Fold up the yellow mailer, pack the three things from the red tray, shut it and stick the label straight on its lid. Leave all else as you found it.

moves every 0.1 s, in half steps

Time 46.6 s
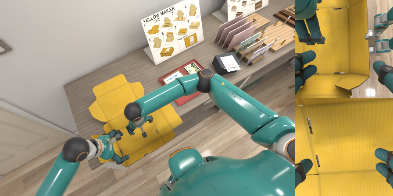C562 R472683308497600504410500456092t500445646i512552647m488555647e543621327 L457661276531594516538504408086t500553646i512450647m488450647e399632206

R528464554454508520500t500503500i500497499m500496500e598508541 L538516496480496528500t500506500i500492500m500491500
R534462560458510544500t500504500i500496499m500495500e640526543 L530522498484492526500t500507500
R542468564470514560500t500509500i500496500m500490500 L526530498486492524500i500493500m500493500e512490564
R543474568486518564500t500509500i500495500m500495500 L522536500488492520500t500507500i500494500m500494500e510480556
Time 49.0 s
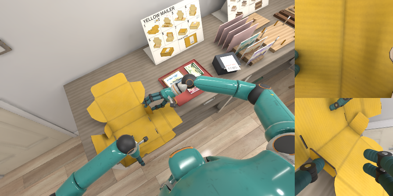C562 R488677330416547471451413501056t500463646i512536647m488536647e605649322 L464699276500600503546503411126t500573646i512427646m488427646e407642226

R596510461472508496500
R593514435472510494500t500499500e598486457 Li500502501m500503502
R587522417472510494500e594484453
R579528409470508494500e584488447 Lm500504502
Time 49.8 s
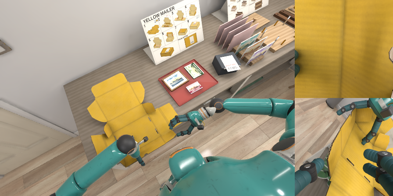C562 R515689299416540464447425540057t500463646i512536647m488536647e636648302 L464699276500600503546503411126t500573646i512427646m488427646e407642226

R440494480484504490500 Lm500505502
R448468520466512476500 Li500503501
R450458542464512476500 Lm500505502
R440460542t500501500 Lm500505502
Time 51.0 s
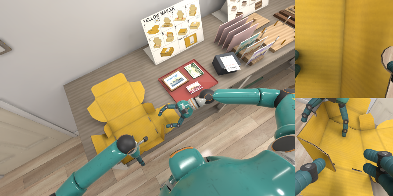C562 R504681312413540470453457577055t500464645i512536647m488536647e626646313 L464699276500600503546503411126t500573646i512428647m488427647e407642226

R506502506498502500500 Lm500506502
Rt500499500
hold
R530506496520502506500 L500512498m500506501
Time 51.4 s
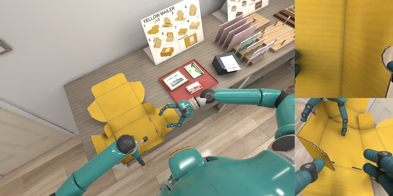C562 R505681313413540471454455577056t500463646i512536647m488536647e626646313 L464698276500600503546503411126t500573646i512428647m488428647e407642226

R574514491552506516500e582476443 L500518498
R594526483576502523500e599480417 L500520496i500502500
R578538481588494523500e577510403
R550554482590488521500
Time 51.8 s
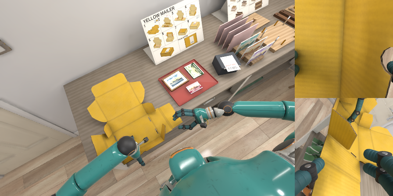C562 R522688309408537491462416539056t500463646i512536647m488536647e643644297 L464699276499600505546505411126t500573646i512427646m488427645e407642225

R528568482590482517500e515596364 Lm500507503
R510564500570484511500e485596390 L500516498i500503502m500507504
R484534538536492504500
R468482550510494500500 Lm500508504
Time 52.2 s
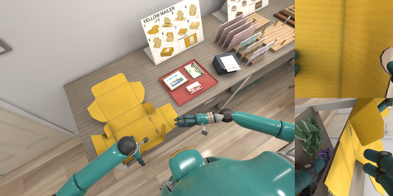C562 R522697312406534496466406499056t500463646i512536647m488536647e641661277 L464699276499600505546505411126t500573646i512427646m488426646e407642225

R470426530500492494500 Li500504502
R468392508500488490500 Lm500508503
R454386496502482488500 Lm500508503
R434396489502478484500 Li500504501
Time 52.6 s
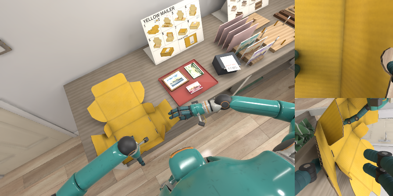C562 R514676313410541487460409494058t500461646i512536647m488536647e639650297 L464699276499600505546506411126t500573646i512427647m488427647e407642225

R416410485502478480500
R402432477504478478500t500502500 Lm500509503
R392458469506480476500
R384480463508482472500t500503500e337506579
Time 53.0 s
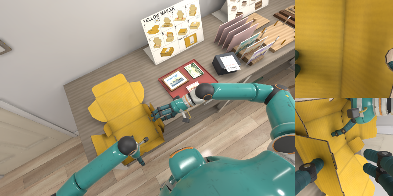C562 R493664308421556476446417484057t500462646i512536647m488536647e616645319 L464699276498600505546506411126t500573646i512428647m488427647e407642225

R380496457510486470500t500503499
R406502465508490476500
R452500484506496488500
R514498510500500502500
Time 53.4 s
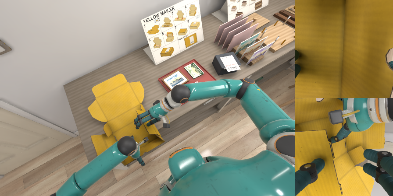C562 R478664303431568475436427476056t500464645i512536647m488536647e589644328 L464699276499600506546506411126t500573646i512428646m488428647e407642225

R570494539494502512500t500501500
R600504555492506518500
R608524557494510520500 Lm500509503
R606524555500508518500t500499501
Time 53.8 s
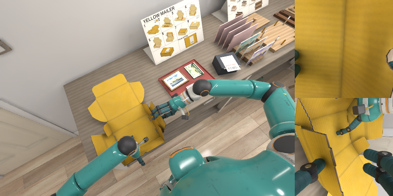C562 R499666313422558476445419482055t500464645i512536647m488536647e614644321 L464699276498600506546506411126t500573646i512428646m488427647e407642225

R606500553510504514500 Li500503502
R594484551520498510500t500496501i500503500m500503500
R572492547528490508500
R550508546532484510500t500493500i500506500m500507500
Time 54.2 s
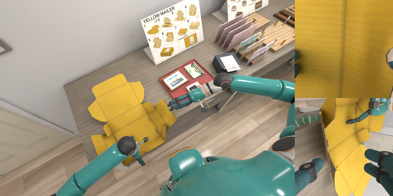C562 R517664323419555482452419467061t500461646i512538647m488538647e635637311 L464699276499600506546506411126t500573646i512428647m488427646e407642225

R538520548532482512500 Li500503501
R526530548532482514500t500493500i500507500m500507500
R518536546534482516500t500494500i500506500m500505500 Lm500510503
R512536546536480514500t500493500i500507500m500507500
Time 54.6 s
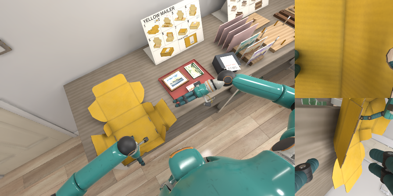C562 R523670332415551483467425442075t500453646i512545647m488545647e637642305 L464699276499600506546506411126t500573646i512428647m488428646e407642225

R508534546536480512500t500494500i500506500m500506500
R500534550538474510500t500493500i500507500m500508500
R494536550538464510500t500494500i500506500
R482538552538450510500t500494500i500507500m500507500
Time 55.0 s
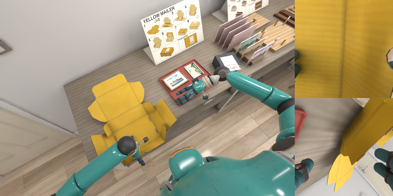C562 R524678342416549476489442419091t500446646i512553647m488553647e630650306 L464699276499600506546506411126t500573646i512428647m488428646e407642225

R470542554536434512500t500494500i500506500m500506500
R460538546534428514500t500495500i500506500m500506500
R456534534528432516500t500494500i500506500m500506500 Li500503501
R458534528524438514500
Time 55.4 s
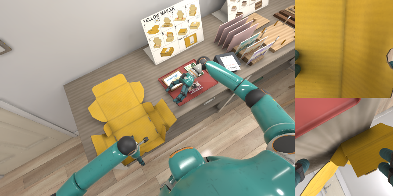C562 R516685350430548447538462416104t500439646i512560647m488560647e604653320 L464699276499600506546506411126t500573646i512428647m488428646e407642225

R470524518516458508500t500497499
R488510508508482504500
hold
R502502502 Li500502500
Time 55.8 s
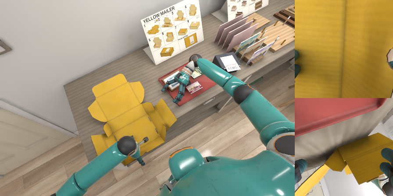C562 R513687351437549440551468420108t500437645i512561647m488562647e591651324 L464699276499600506546506411126t500573646i512428647m488428646e407642225

hold
R498502502500500498500 Lm500510504
R488504496500498498500t500496500i500504499m500504499
R450508476498494498500e470500504
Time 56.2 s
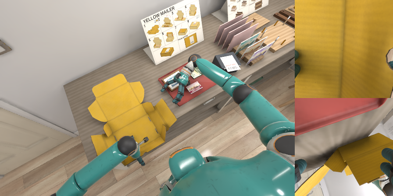C562 R511687350438550440551468420111t500435645i512563647m488563647e591651324 L464699276498600505546506411126t500573646i512428646m488427646e407642225

R418514457496490496500t500495501i500505500m500505500
R408510451492488492500t500496500i500505500m500505500 Li500503502m500511504
R416504449486488490500t500497500 L498516500486502494500t500497500i500503501m500507502
R426502449484492490500t500496500i500504500m500504500 L496514504480500492500t500497501i500505502m500504502
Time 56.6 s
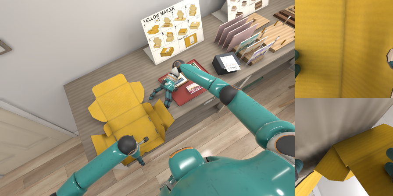C562 R493689339446548431556459428122t500430645i512569646m488569646e576651325 L464699276498600504546504411126t500571646i512428646m488428647e407642226

R434504451486496496500t500496500i500504500m500504500 L496512506476500488500t500494502i500507502m500506502
R442508454492498508500t500495500i500505500m500505500 L494512508476500488500t500492502i500509502m500508502
R452506456498500522500t500497500m500504500 L492514510476500488500t500496501i500507501m500505501
R478492462506506530500 L494516510476500486500t500495501i500507502m500506502
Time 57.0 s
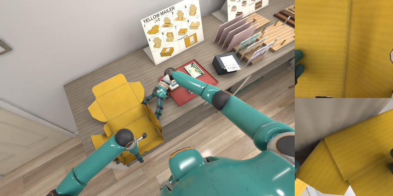C562 R482689329443540428560461430126t500424645i512574646m488576646e568655321 L463697278502600496547496412114t500565648i512434647m488434647e408641229

R502476466510510532500e572544477 L494518508478502486500
R514472466508508526500 L494520508480502488500t500495500i500506501m500504501
R514476468504506518500 L494524508480502488500t500496500m500503501
R514484472502504512500t500502501m500499500 L494526508480502490500t500496500i500504500m500503500
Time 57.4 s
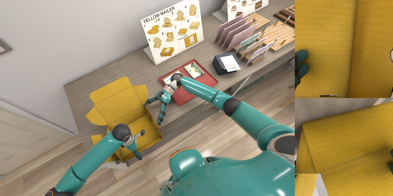C562 R485684322433533434561475425126t500423645i512575646m488576646e582663316 L462696280504600492546491412103t500561648i512441648m488440648e408639231

R514488472t500503501 L496526506482502490500t500496499i500504500m500503500
R514490474498500500500m500499500 L496528504482502490500t500495499i500504500m500502500
R512492478t500504502m500499501 L496528504482502490500t500494499i500504500m500502500
Rt500505502 L496528504482500490500t500493499i500504500m500503500
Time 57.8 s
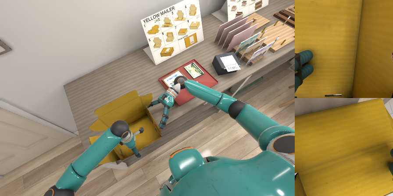C562 R488682317432532434561475425126t500422644i512575646m488575647e588665313 L461696282505599489546488412090t500555647i512448647m488448647e408639232

Rt500506503 L496528504482500490500t500492499i500505500m500504500
Rt500507503 L496528504480502490500t500492499i500505500m500504500
Rt500507503 L498526502480502490500t500492499i500506500m500505500
Rt500507503m500499500 L498526500482502488500t500491499i500506501m500505501
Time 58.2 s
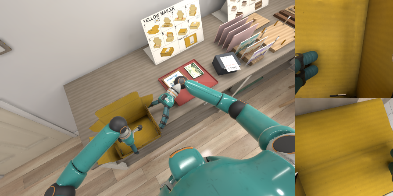C562 R488682317432532434561475425126t500423645i512575646m488575647e588666313 L460696285507599485546483413074t500547646i512456645m488455645e409639234

Rt500508503 L500526500482502490500t500491499i500506501m500505501
Lt500491499i500506501m500505501
Lt500490499i500506501m500505501
Rt500507503 L504524490488500492500m500504502
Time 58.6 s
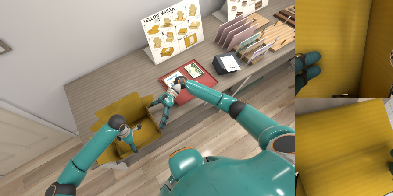C562 R488682317432532434561475425126t500424645i512575646m488575647e589666313 L459696285508598483546481413070t500546645i512459645m488458645e410639235

L504524490
R500500498500500500500t500503501i500503499m500502498
R502502494504502504500t500503500m500503497
R504506492508504506500t500500499i500505497m500506496
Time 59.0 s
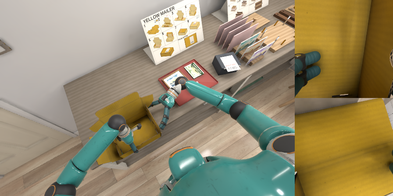C562 R488682316431532436561478424126t500423644i512577646m488576645e589666312 L459696285509598484546482413070t500546645i512459645m488458645e410639235

R504508490510504506500t500499498i500504497m500507495
R502508490510504506500t500501500i500502499m500504498
R502508490510502506500t500497497i500506496m500508495
R502510490510502506500t500499499i500503498m500505497
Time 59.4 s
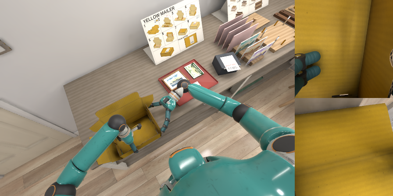C562 R488683314428533439560486421126t500417640i512581642m488584640e593668309 L459696285509598484546482413070t500546645i512459645m488458645e410639235

R500510490510502504500t500494495i500507495m500509494
R500510490510502504500t500497497i500504497m500503498
R498510488508504504500t500493493i500508494m500505496
R492512486510508504500t500494495m500503498
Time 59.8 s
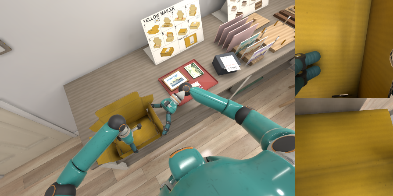C562 R488685312425535444558494419126t500409633i512588638m488589636e595670307 L459696285509598484546482413070t500546645i512459645m488458645e410639235

R482514484512520500500
R478512484512528498500t500493495i500496503m500495504
R486506488508518500500t500496498m500490507
R494504494504506500500t500499500i500500499m500499500e508500500
